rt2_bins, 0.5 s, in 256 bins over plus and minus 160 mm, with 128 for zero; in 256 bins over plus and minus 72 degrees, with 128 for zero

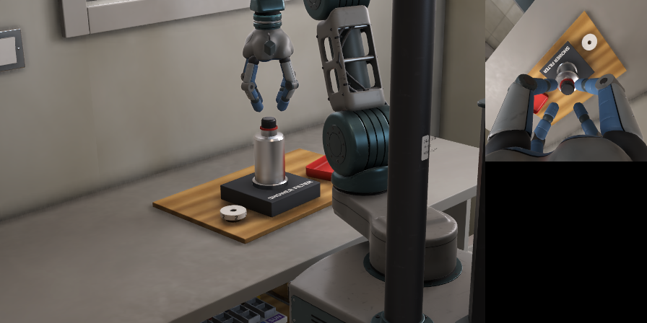R 590 -152 243, -1 0 -100, 99 12 -1, 49, tips 0 -34 158, 34 0 157, 0 34 157, -34 0 157. Base. Camera -704 939 702, 74 -58 -33, -62 -78 -3

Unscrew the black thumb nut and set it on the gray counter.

0 135 131 121 128 128 116 176 128 128 128 128 128 128 128 128 128 128 128 128 128 128 128
